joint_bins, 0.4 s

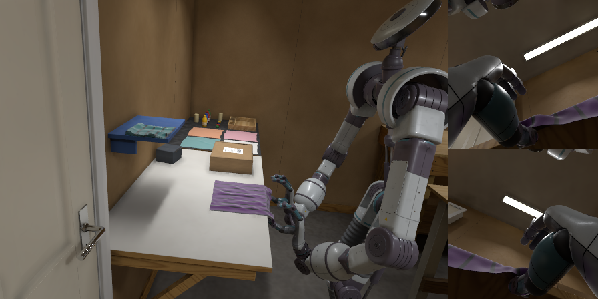R joints 12 34 -61 78 -137 -104 148, 424 -169 846, 91 13 39, -39 -6 92, 70, tips 21 12 154, 30 103 155, 6 103 155. L joints 20 29 -75 77 -133 -107 137, 417 87 842, 91 -13 39, 39 -6 -92, 70, tips 21 -13 153, 30 -103 154, 6 -103 154. Torso joints 556. Base. Camera 600 1290 1509, 5 -95 -32, -99 -7 7

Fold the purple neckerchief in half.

126 131 128 133 127 129 125 150 128 128 128 128 128 128 128 128 128 126 131 127 134 127 129 125 151 128 128 128 128 128 128 128 128 128 128 128 128 128
